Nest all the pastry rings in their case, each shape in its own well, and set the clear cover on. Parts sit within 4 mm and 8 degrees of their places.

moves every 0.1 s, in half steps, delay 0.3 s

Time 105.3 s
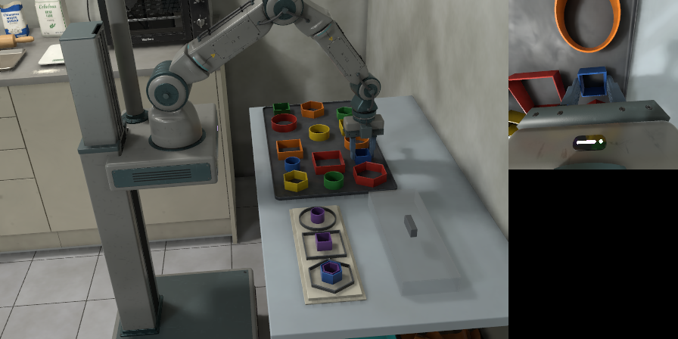C531 R570734640500600500600500505045e513609627

R489442469e468462474
R482450452
R472464430
R467474416
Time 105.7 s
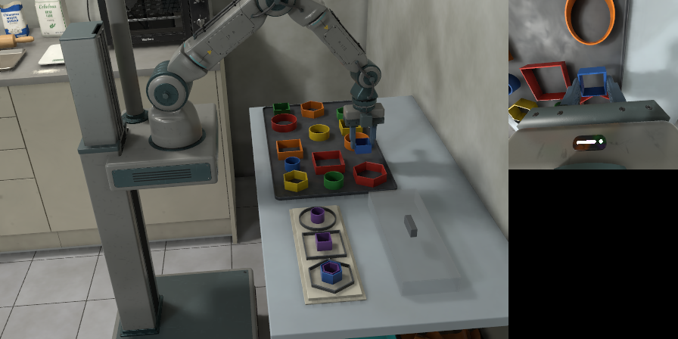C531 R569722638500600500600500505045e509603626

R461488403
R459496397
R458498395
R458500395
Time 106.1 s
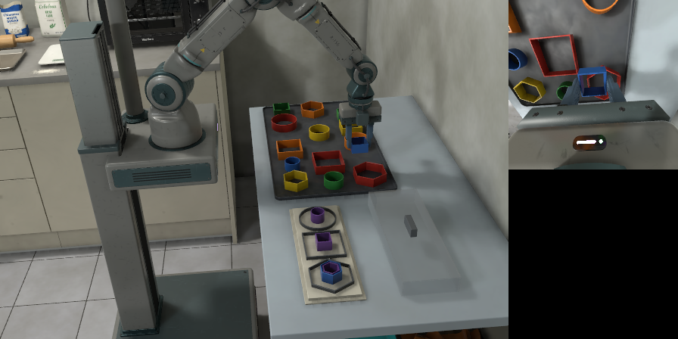C531 R564715623500600500600500505045e502596619

R458500395e471492443
R458500395e470496441
R458500395
R458500395
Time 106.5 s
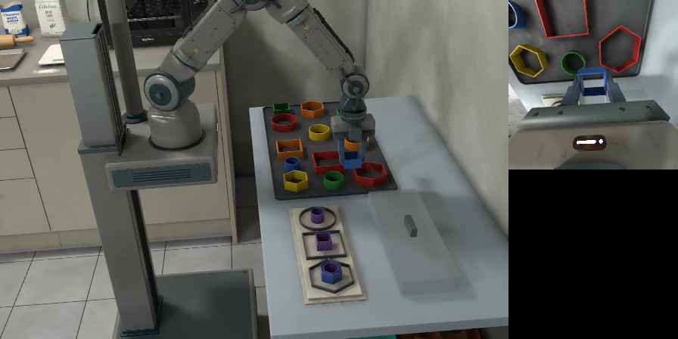C531 R556715602500600500600500505045e496593608

R458500395
R457500394
R458500395
R458500395
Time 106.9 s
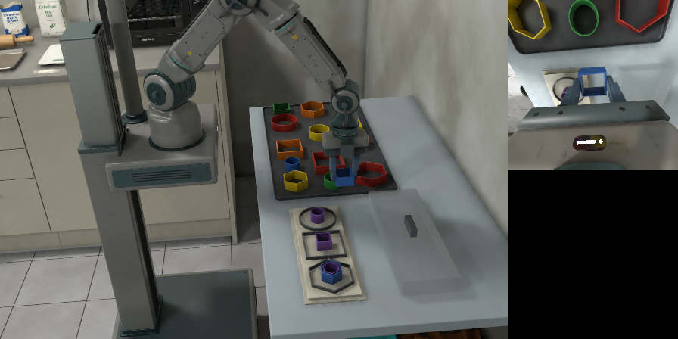C531 R547715580500600500600500505045e490592597

R458502395
R458504395e470516445
R461510403
R466518414
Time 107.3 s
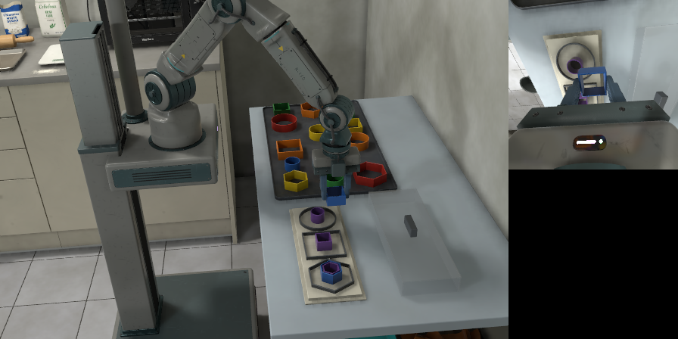C531 R539715559500600500600500505045e485593587

R476526439
R486528466
R494518487
hold
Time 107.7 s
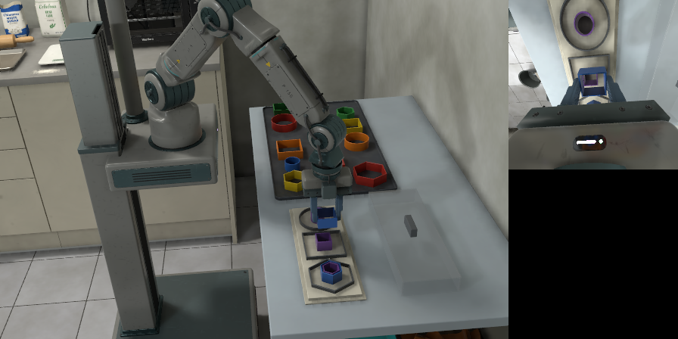C531 R532718540500600500600500505045e480597576

hold
hold
hold
R501510502
R501522502
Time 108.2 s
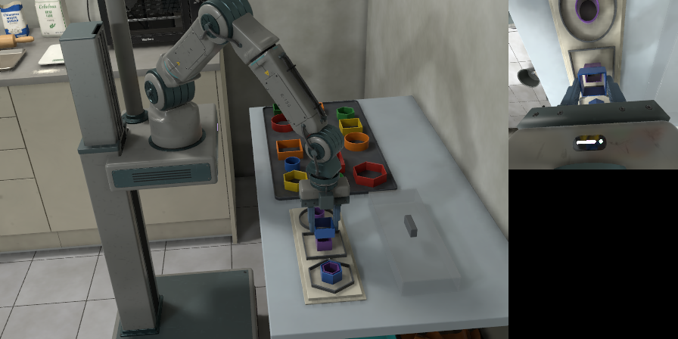C531 R531721537500600500600500505045e480600573

R501530502
R500530500
R498530501
R498530501
R500526500
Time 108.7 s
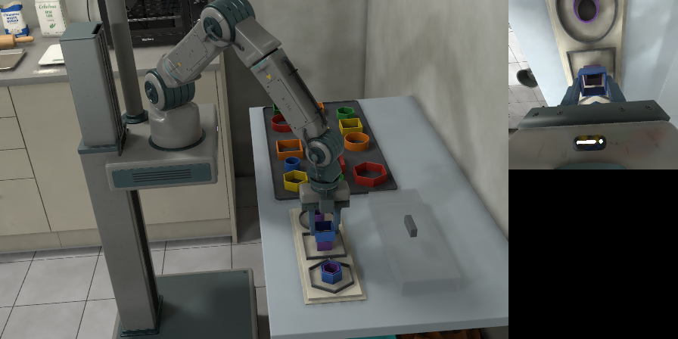C531 R531725537500600500600500505045e482602572

R499518498
hold
R500502500
hold
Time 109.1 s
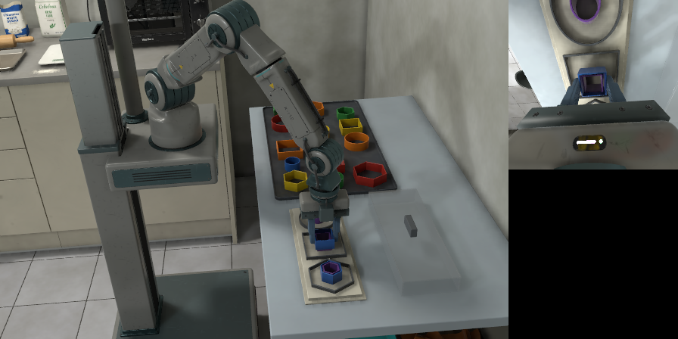C531 R531731537500600500600500505045e484606570

hold
hold
R500500500500500500509
hold
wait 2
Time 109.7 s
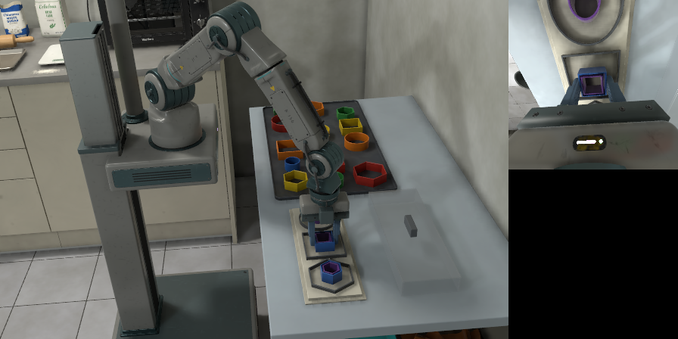C531 R531732537500600500600500505045e484606570

R500490500
R500472500
R498458511
R495454528
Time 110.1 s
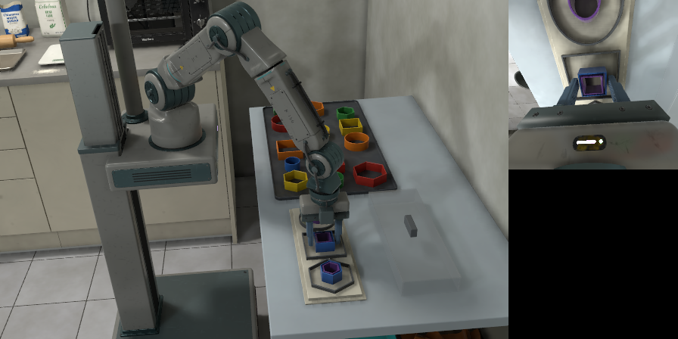C531 R531732537500600500600500505054e484606570

R493458553500500500506e482458531
R492468578
R488480597
R486490608
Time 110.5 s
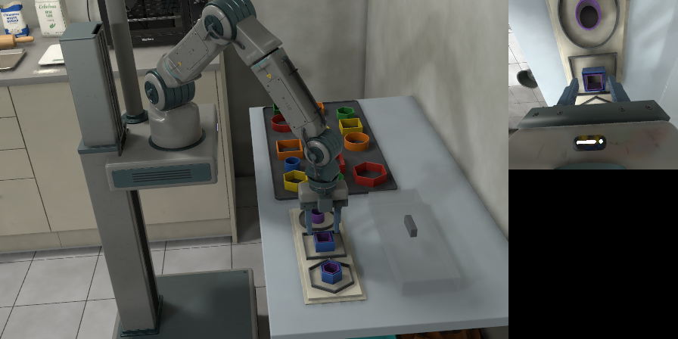C531 R530724541500600499600500505054e482601574

R484496612
R484498612
R487498613
R487500613
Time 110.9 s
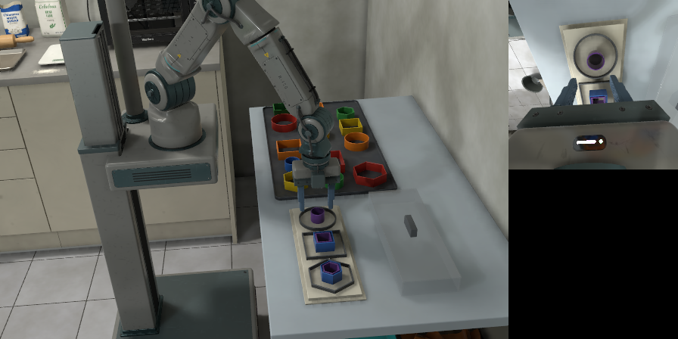C531 R527720561500600499600500505060e480592584

R485500614
R484500612e504482555
R486498611
R486500611
